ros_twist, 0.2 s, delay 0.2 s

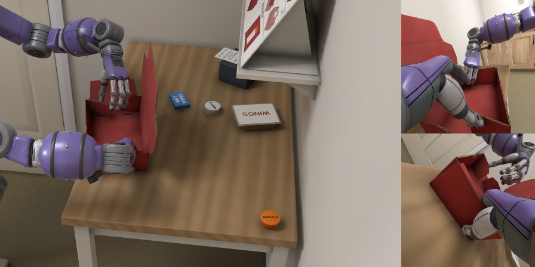R 641 -94 802, 31 31 -90, -41 90 17, 7, tips 16 45 122, 21 68 124, 4 66 123, -12 63 120. L 545 68 899, -10 -46 -88, -59 74 -32, 78, tips 15 4 124, 21 -86 126, 4 -90 125, -12 -90 122. Base. Camera 897 -1270 1892, -5 78 -63, 99 9 4

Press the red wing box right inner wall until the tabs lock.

right_twist: {linear: {x: 0.000, y: 0.000, z: 0.000}, angular: {x: 0.00, y: 0.00, z: 0.00}}
right_gripper: {position: 0.000}
right_thumb: {thumb_x: 0.000, thumb_y: 0.000, thumb_z: 0.000}
right_index: {index_x: 0.000, index_y: 0.000, index_z: 0.000}
right_middle: {middle_x: 0.000, middle_y: 0.000, middle_z: 0.000}
right_ring: {ring_x: 0.000, ring_y: 0.000, ring_z: 0.000}
left_twist: {linear: {x: 0.023, y: -0.010, z: -0.046}, angular: {x: 0.57, y: -0.33, z: -0.24}}
left_gripper: {position: 0.064}
left_thumb: {thumb_x: 0.000, thumb_y: 0.001, thumb_z: 0.003}
left_index: {index_x: 0.000, index_y: 0.005, index_z: 0.002}
left_middle: {middle_x: 0.000, middle_y: 0.010, middle_z: 0.000}
left_ring: {ring_x: 0.000, ring_y: 0.040, ring_z: 0.000}
cmd_vel: {linear: {x: 0.000, y: 0.000}, angular: {z: 0.00}}
